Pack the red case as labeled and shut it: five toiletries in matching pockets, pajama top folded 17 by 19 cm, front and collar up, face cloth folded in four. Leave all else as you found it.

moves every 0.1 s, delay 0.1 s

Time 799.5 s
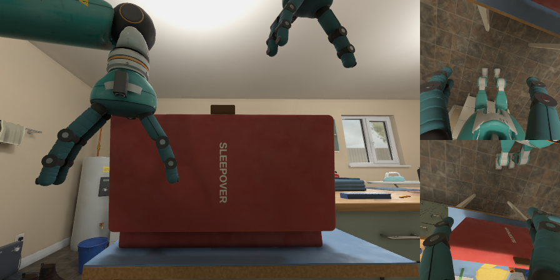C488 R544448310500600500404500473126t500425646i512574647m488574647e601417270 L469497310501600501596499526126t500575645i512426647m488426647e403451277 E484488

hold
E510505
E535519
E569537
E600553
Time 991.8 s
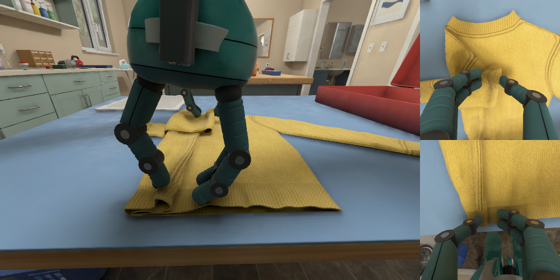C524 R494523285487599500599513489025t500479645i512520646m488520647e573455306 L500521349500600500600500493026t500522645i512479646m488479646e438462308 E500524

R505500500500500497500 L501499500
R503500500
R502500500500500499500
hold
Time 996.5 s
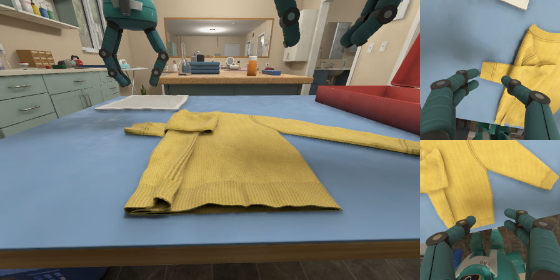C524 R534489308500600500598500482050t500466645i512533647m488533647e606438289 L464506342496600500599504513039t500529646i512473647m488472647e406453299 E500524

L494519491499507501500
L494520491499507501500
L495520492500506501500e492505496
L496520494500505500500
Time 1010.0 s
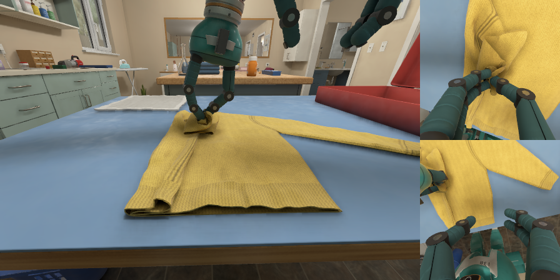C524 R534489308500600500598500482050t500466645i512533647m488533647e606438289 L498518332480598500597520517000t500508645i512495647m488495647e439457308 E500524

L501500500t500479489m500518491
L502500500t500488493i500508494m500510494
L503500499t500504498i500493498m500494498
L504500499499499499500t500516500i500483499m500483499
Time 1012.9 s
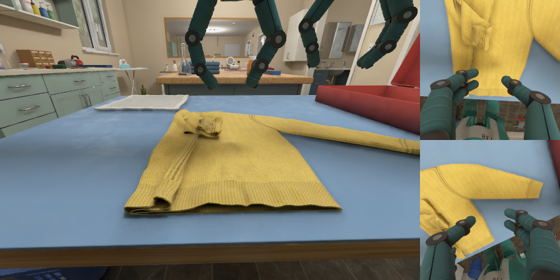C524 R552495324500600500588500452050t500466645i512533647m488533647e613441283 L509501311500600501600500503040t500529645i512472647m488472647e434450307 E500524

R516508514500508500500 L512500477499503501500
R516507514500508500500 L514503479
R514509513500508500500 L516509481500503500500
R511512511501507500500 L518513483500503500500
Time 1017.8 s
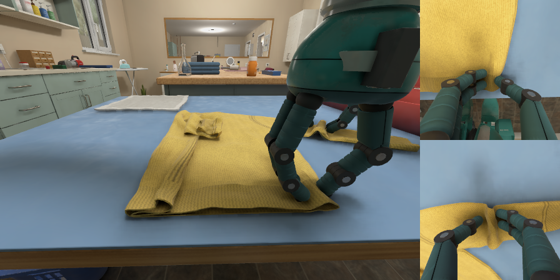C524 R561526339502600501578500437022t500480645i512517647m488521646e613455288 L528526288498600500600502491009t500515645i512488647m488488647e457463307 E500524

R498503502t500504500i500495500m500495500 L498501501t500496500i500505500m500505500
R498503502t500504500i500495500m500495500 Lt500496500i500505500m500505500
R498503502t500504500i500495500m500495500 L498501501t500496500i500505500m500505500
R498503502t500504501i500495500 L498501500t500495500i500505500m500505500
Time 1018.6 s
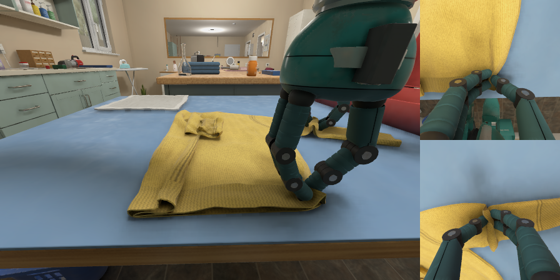C524 R559526341502600502578500437003t500489645i512508647m488512647e611455289 L527526288498600500600502491000t500509647i512495648m488496648e456462307 E500524

Rt500505500i500494500m500495500 Lt500477488i500518491m500518491
Rt500501500i500496499m500495500 Lt500476487i500519490m500519490
Rt500500499i500498499m500494500
Rm500494499
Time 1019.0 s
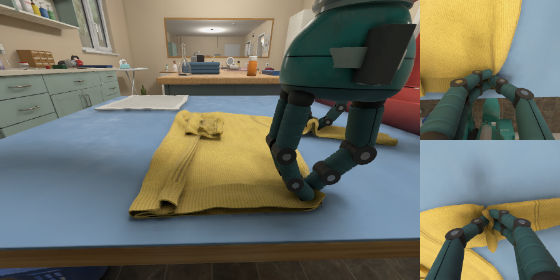C524 R559526341502600502578500437000t500489646i512506648m488505647e611455289 L527526288498600500600502491000t500507646i512497647m488497647e456462307 E500524

Rm500494499
Rt500506498i500494498m500496498
Rt500514494i500488495m500491496
Rt500521489i500483491m500486492
Rt500523488i500482491m500484492
hold
Rm500484492
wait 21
L500501501t500479488i500517491m500517491
L500500501t500492494i500504496m500504496
L500498500t500512499i500485500m500484500
L500497500t500522500i500480500m500476500
L500495500t500526500i500477500m500476500
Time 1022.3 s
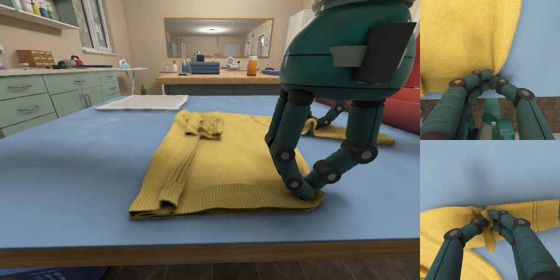C524 R559526341502600502578500437000t500491645i512504647m488504646e611455289 L527525288498600500600502491001t500511644i512492646m488492646e456462307 E500524

L500494501t500517501i500481500m500481500
L501494501t500507500i500489500m500491500
L502494500t500501500
L503494500
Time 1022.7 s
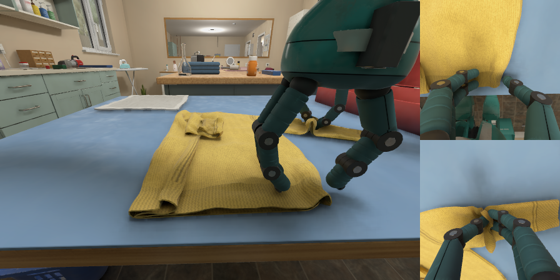C524 R559526341502600502578500437000t500491645i512504647m488504646e611455289 L527523288498600500600502491044t500532646i512471646m488471647e456461307 E500524

L503495500
L503496500
L503495501
L503496501
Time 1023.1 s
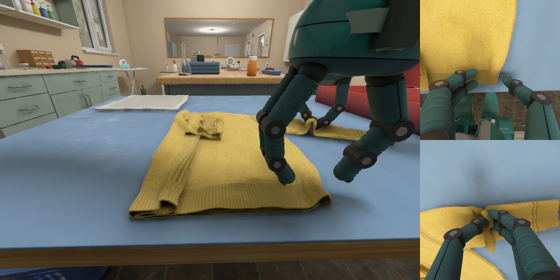C524 R559526341502600502578500437000t500491645i512504647m488504646e611455289 L528521288498600500600502491044t500531645i512470647m488470647e457459307 E500524

L502497500
L502498500
hold
hold
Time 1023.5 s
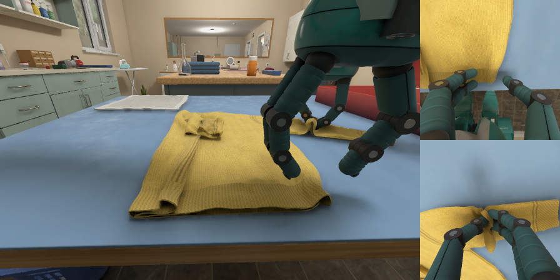C524 R559526341502600502578500437000t500491645i512504647m488504646e611455289 L529519288498600500600502491044t500531645i512470647m488470647e458459307 E500524

hold
hold
hold
L501500501
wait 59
L500501500t500502500i500498500m500498500
Lt500504500i500496500m500496500
L499503500m500496500
L499505501500500501500
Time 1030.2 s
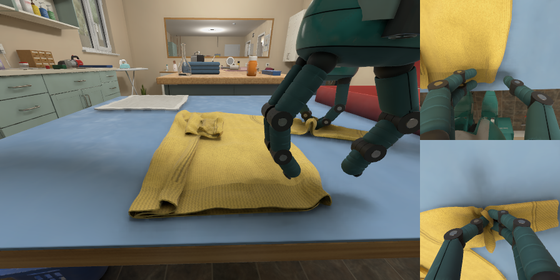C524 R559526341502600502578500437000t500491645i512504647m488505646e611455289 L529520288498600500600502491049t500534645i512467647m488468647e458459307 E500524

L498506501
L498507501
L498508501
L498508501500501501500
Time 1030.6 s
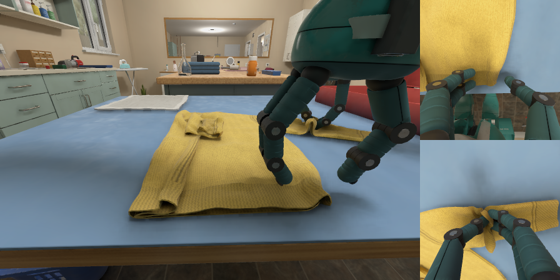C524 R559526341502600502578500437000t500491645i512504647m488505646e611455289 L528523288497600500600503491051t500535645i512466646m488467647e458461307 E500524

L497507501
L498507501
L498507501
L499505501500500501500
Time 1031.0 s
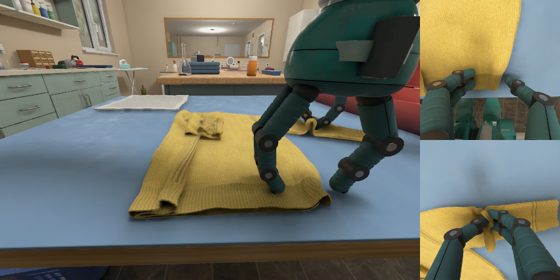C524 R559526341502600502578500437000t500491645i512504647m488505646e611455289 L527526289496600500599504491051t500535645i512466646m488467647e457462307 E500524

L499503501
L499502500
hold
hold
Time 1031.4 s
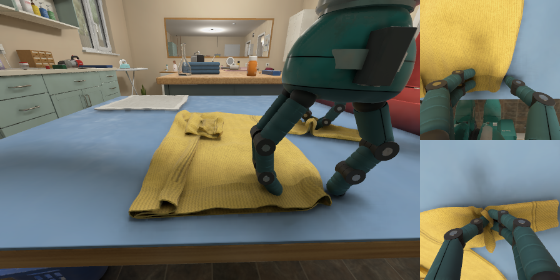C524 R559526341502600502578500437000t500491645i512504647m488505646e611455289 L527526289496600500599504491051t500535645i512466646m488467647e457462307 E500524

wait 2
Li500501500m500501500
L498502501t500495500i500505500m500505500
L497502501e499496500
L496502501i500505500m500505500e499496500
L496502500t500495500i500505500m500505500
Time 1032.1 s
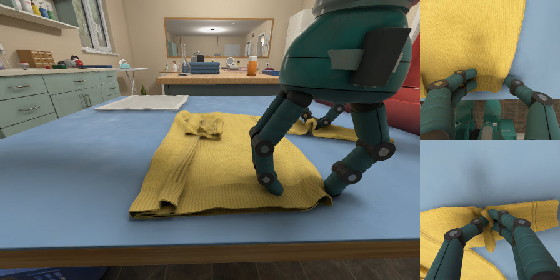C524 R559526341502600502578500437000t500491645i512504647m488505647e611455289 L526526289496600500599504490044t500532645i512471647m488471647e456461307 E500524

L496502500t500495500i500505500m500505500
L496502501i500505500m500505500
L496502501t500496500i500505500m500505500
L496501501t500496500i500505500m500505500
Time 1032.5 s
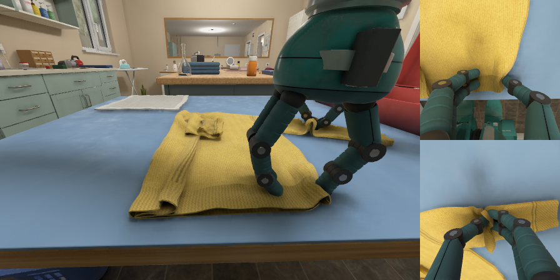C524 R559526341502600502578500437000t500491645i512504647m488505647e611455289 L525526289496600500599504491035t500529645i512476647m488476647e455461307 E500524

L496501501t500496500i500505500m500505500
L497502501t500496500i500505500m500505500
L497501501t500496500i500505500m500505500
L496501501t500496500i500505500m500505500
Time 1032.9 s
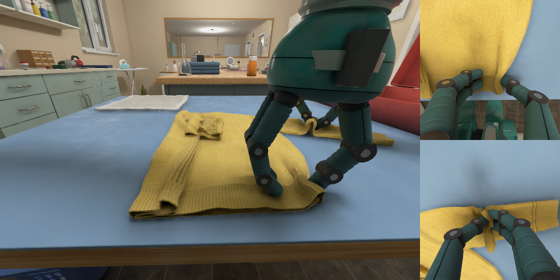C524 R559526341502600502578500437000t500491645i512504647m488505647e611455289 L523526289495600500599505491026t500525645i512482646m488482647e454461307 E500524

L496501500t500496500i500505500m500505500
L497501500t500496500i500505500m500505500
L497501501t500496500i500504500m500505500
L497501501t500496500i500505500m500505500
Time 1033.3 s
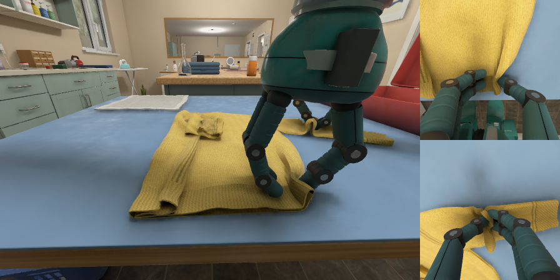C524 R559526341502600502578500437000t500491645i512504647m488505647e611455289 L522526289495600500599505491016t500520645i512487646m488487647e453461307 E500524

Lt500496500i500504500m500505500
Lt500496500i500504500m500505500
Lt500496500i500504500m500505500
Lt500496500i500504500m500505500
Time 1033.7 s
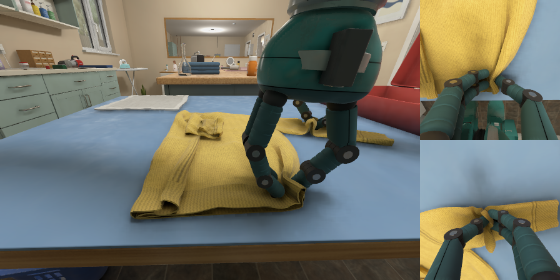C524 R559526341502600502578500437000t500491645i512504647m488505647e611455289 L521526289495600500599505491008t500517645i512491646m488492647e452461307 E500524

Lt500495500i500504500m500505500
Lt500495500i500505500m500505500
Lt500495500i500505500m500505500
Lt500494500i500505500
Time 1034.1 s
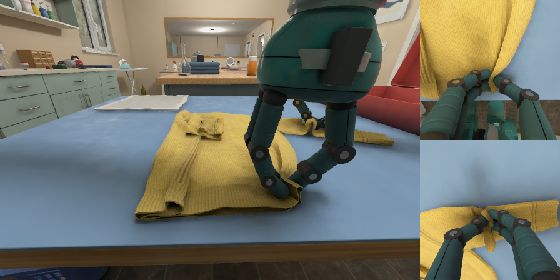C524 R559526341502600502578500437000t500491645i512504647m488505647e611455289 L521526289495600500599505491002t500514646i512494647m488496647e452461307 E500524

Lt500494498i500504498m500505498
Lt500485494i500511495m500512495
Lt500477488i500517491m500518490
Lt500475487i500519491m500520490
hold
Li500518491
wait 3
R499502500
R498501500
R495498500500498500500
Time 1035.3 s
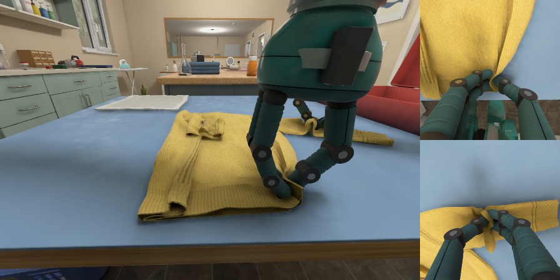C524 R559526341502600501578500437000t500491645i512504647m488505647e611455289 L521526289495600500599505491000t500513646i512497647m488498647e452461307 E500524

R492495500500497500500 L501500500500499499500
R489491500500497500500
R488488501499496500500 L501499500
R487487501499496500500 L500498500500500499500
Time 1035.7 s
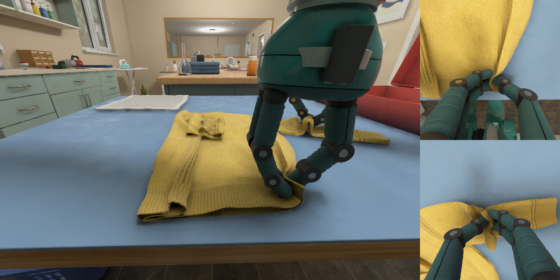C524 R555523341502600501580499440000t500491645i512504647m488505647e609454291 L521526289496600500600504492000t500513646i512497647m488498647e452461307 E500524

R486487501500496501500 L501497500500499499500
R486488500500496501500 L501497500500499499500
R486488500499495500500 L501497500
R486487501499495500500 L500498500500499499500
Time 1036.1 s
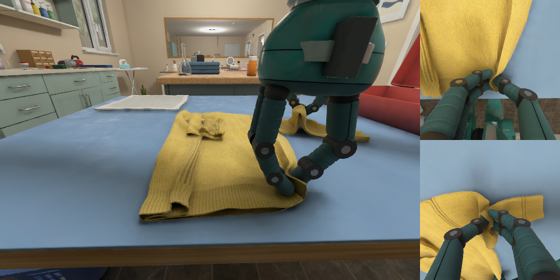C524 R549517341501600501584500445000t500491645i512504647m488505647e605452293 L522525289497600500600503492000t500513646i512497647m488498647e451460307 E500524

R487487501500496500500 L500498500
R487488500500496501500 L500498500500499499500
R486488500499496501500 L500498500
R486489501499495500500 L500499500500500499500
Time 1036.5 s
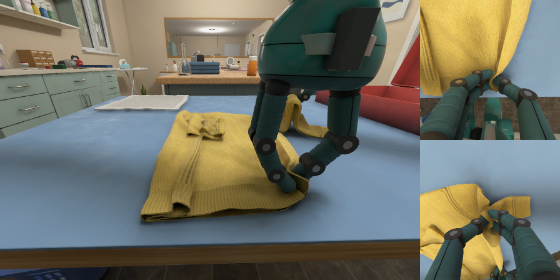C524 R543512341500600500587500451000t500491645i512504647m488505647e601450295 L522524289498600500600502494000t500513646i512497647m488498647e451460308 E500524

R485489501500495500500 L500499500500500499500
R485489501500494500500 L500498500500499498500
R485490500500494500500 L500498499500499498500
R485490500500494500500 L500499499500499498500
